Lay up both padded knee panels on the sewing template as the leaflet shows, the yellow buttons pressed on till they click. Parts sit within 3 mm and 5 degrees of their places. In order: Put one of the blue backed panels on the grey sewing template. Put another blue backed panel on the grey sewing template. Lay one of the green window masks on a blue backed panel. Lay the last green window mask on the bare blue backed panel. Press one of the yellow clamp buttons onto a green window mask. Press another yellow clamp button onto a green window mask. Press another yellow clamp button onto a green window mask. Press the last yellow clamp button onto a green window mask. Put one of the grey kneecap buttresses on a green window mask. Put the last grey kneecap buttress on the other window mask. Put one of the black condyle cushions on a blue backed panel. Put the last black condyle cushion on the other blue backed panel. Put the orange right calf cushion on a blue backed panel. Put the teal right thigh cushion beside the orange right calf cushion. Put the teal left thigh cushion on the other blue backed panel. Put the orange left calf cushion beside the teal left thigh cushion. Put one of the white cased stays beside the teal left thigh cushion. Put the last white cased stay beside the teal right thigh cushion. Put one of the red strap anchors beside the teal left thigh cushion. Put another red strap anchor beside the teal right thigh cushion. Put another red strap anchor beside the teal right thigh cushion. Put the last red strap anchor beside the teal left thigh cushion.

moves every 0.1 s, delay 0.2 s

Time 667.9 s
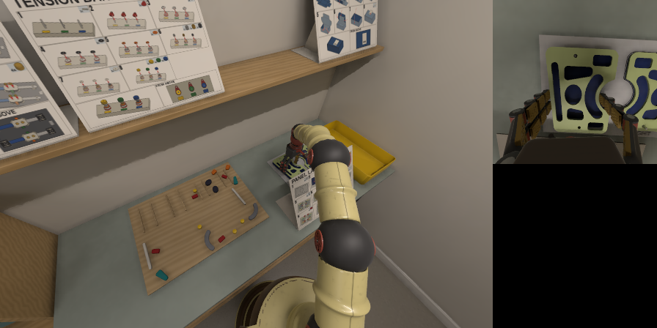C550 R568714424499600499578501562101e560594332

R500504498
R501503499
hold
hold
hold
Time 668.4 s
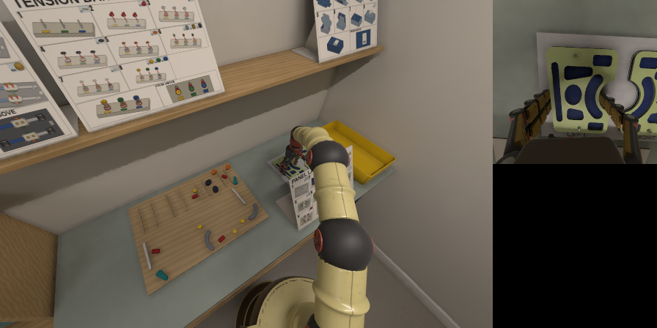C550 R568717424499600499578501562101e560596333

hold
R501498498500501500500
hold
R500498499500500500500
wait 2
R501498498
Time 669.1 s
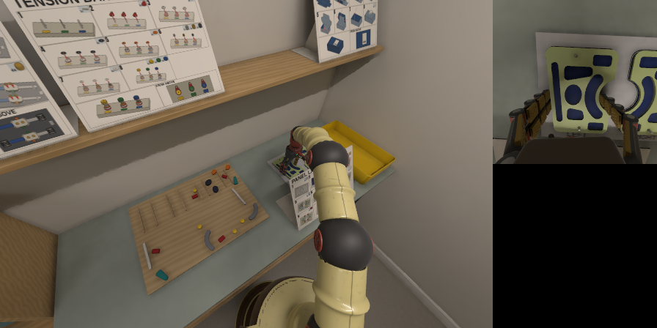C550 R567717424500600499579501562101e560596333

hold
hold
hold
hold
R501498499500500500511
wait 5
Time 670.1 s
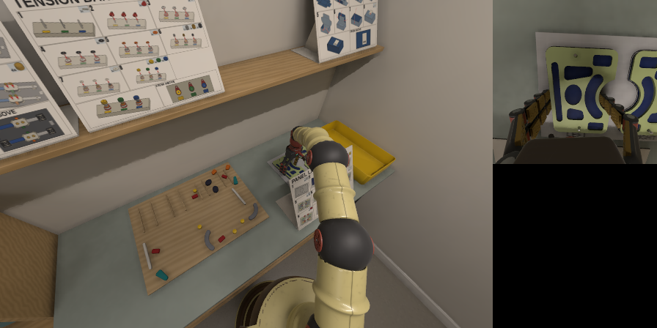C550 R568717424500600499578501562101e560596333

R500498498
hold
R500497499
R501493499
R501489499
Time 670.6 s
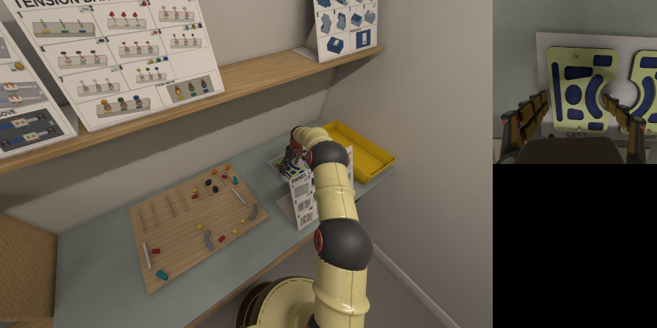C550 R567717424500600499579501562112e560596333

R501485498
R501484498
R501484499
R500488499
hold
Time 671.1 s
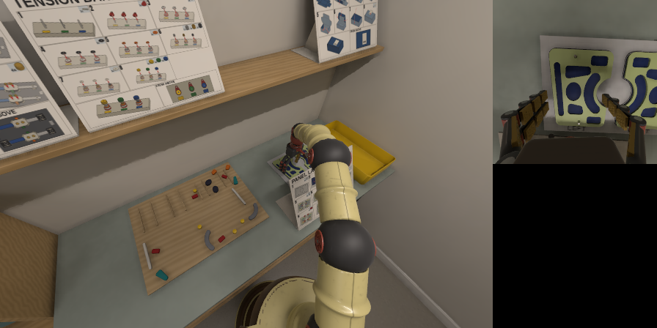C550 R568711424500600499579501562112e560592332

hold
hold
hold
R498491498500500500460
R492484496500499500460
R479479493500499500460
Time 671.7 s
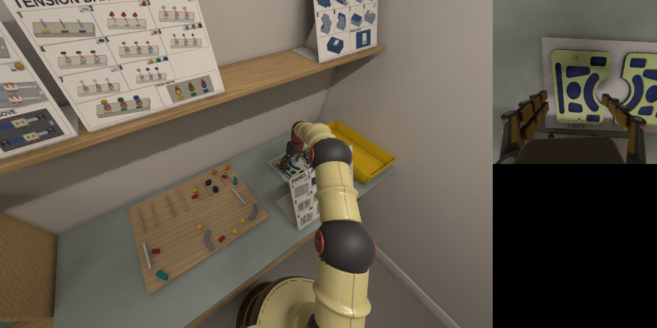C550 R567710424500600499579501562112e559591331

R466480490
R453482487500501500500
R445484485500502500460
R440487484500503500460
R439489484500504500460
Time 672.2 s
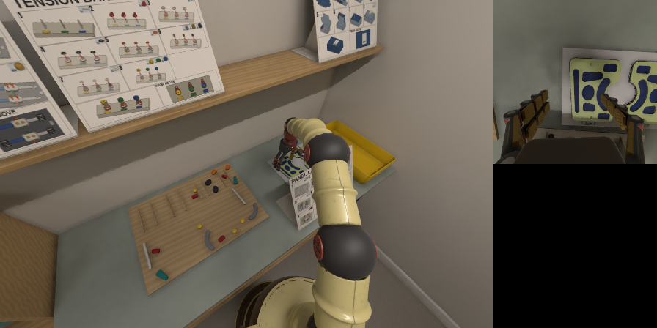C550 R554702420500600500578500562106e552584327

R440491483500505501460
R440492483500505501460
R440494483499504501460
R439495483499504501467
R439496484500505501500
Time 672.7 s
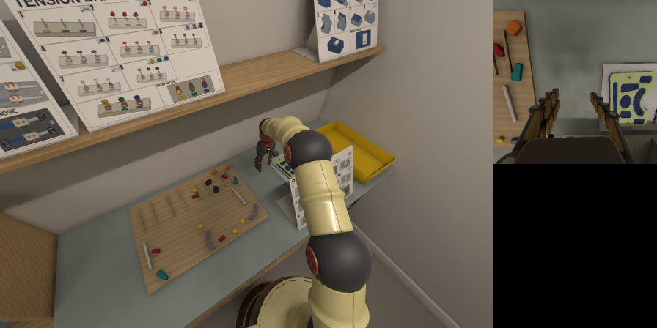C550 R519697412500600500583500555057e534576321

R439497484500505500500
R439498483500505500500
R439499483500505501500
R440500483500505501500
R440500483500505501500
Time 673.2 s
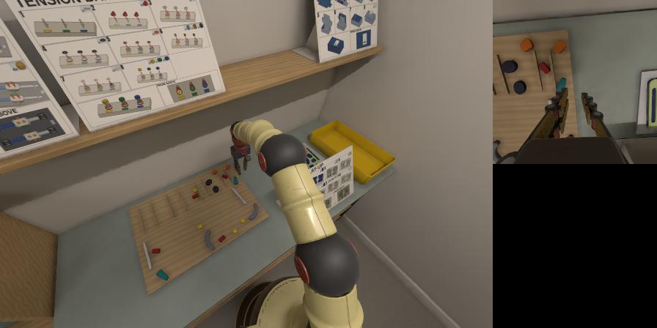C550 R490696404501600500587499549029e521577317

R439501483500506501500
R439503483500506501500
R440504484501505501500
R441506484501505501500
R446507484500504501500
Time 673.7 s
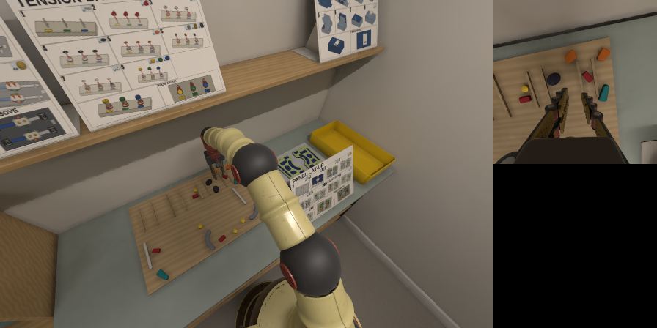C550 R459697396501600499592500539029e505582314

R452509486500503501500
R462511489500502501500
R471511491
R483511493
R492509496501500501500
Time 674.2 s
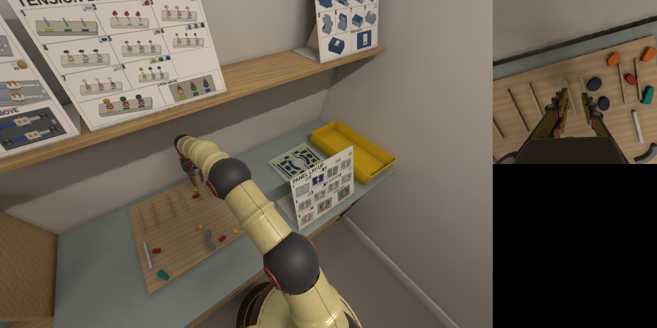C550 R432702389501600500594499533029e492592312

R498504498
hold
hold
hold
hold
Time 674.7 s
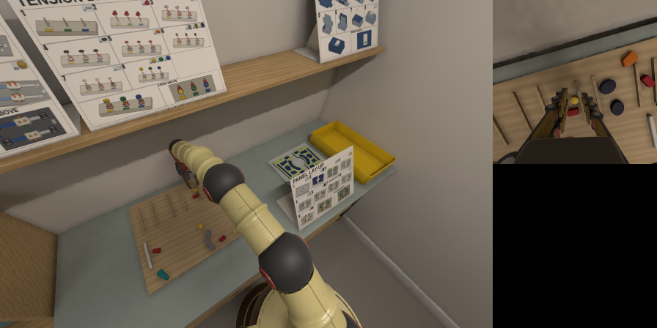C550 R427707388500600500594500533029e488596312

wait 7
R503500492
R505504486
R505505485
R504506490
R502507495
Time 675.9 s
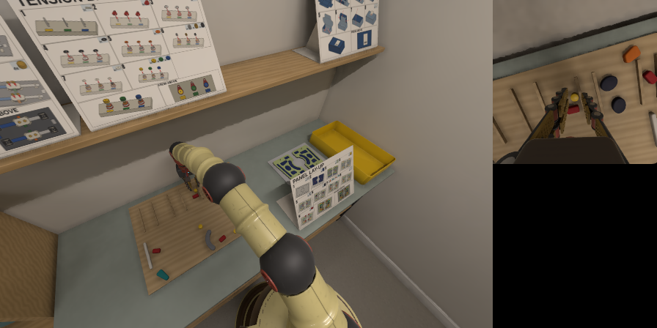C550 R428709384500600500594500533029e489595311

R502509497499500500500
R501507499
R501504499
R501502499
hold
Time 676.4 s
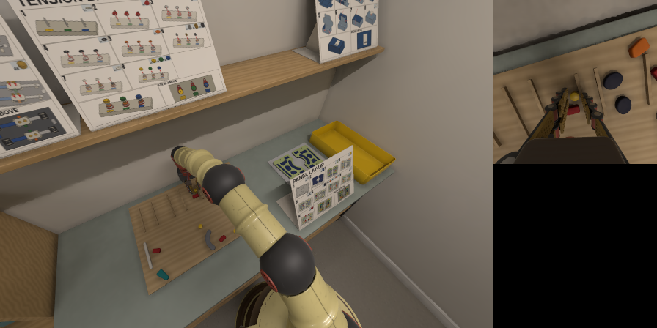C550 R428713383500600499594500533029e488596311

hold
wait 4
R501497499
R501493499
R501488499
R501483499
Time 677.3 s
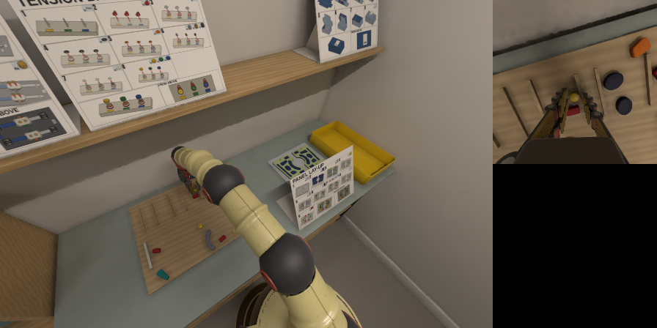C550 R428714383500600499594500533029e488596311

R499480504
R497479509
R497488510
R498497508
R499502503
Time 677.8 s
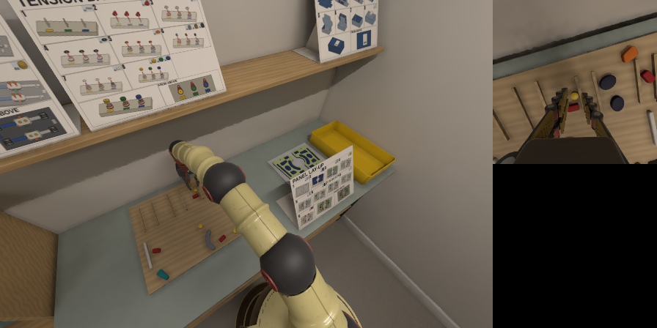C550 R427705387500600500594500533029e489595312

hold
hold
hold
hold
hold
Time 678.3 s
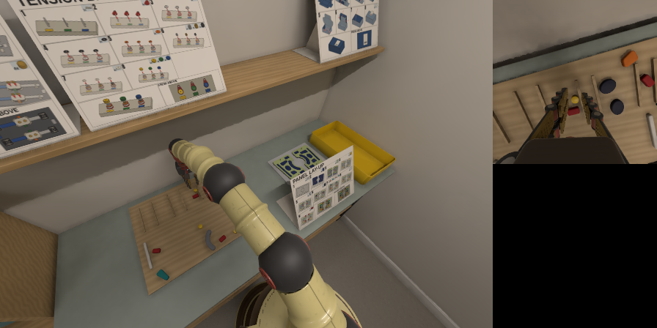C550 R426706387500600499594500533029e488596312

hold
R503502493
R505505487
R506507485
R504507490
R503509495
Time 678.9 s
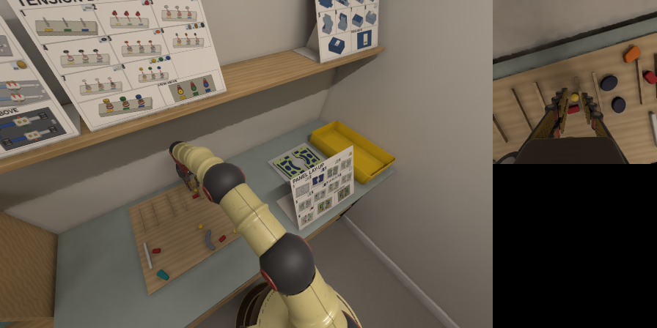C550 R427708384500600499594500533029e489595311

R501509498
R501507498
R501504498
R501502498
R501500499
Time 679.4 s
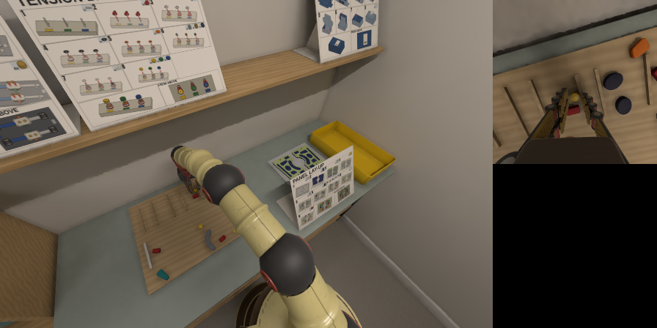C550 R428714383500600499594500533029e488596311

R501500499
hold
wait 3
R501500499500500501480
hold
hold
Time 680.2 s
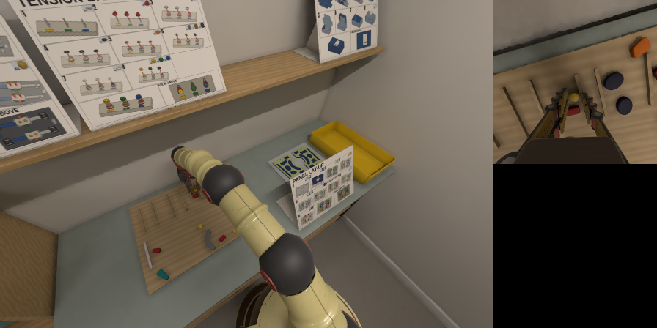C550 R428714383500600499594500533029e488597312

hold
hold
hold
hold
hold
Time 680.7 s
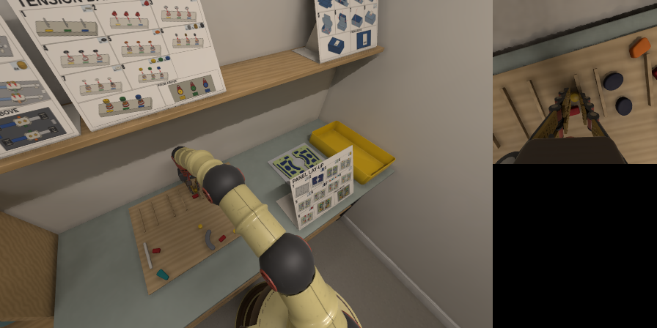C550 R428714383500600499594500533019e488597312

R501498498
R501495498
R501490498
R502484499
R509479500501501500500
